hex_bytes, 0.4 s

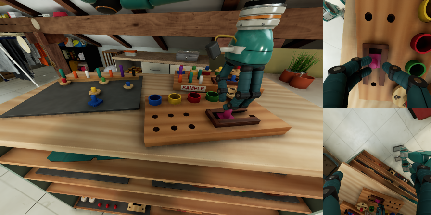R 386 -97 -123, 0 100 0, -85 0 -53, 126, tips 0 -75 146, 12 74 147, -12 74 147. L 166 149 238, 1 100 -2, -12 2 99, 20, tips 0 19 146, 12 -18 147, -12 -18 147. Base. Head 46 36. Camera 238, 0 59 81, 100 0 0

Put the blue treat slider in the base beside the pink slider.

800800800800800800000800800800800800800800800800BBE98076B7F8807989D84800800800800800800800800800800800800800800
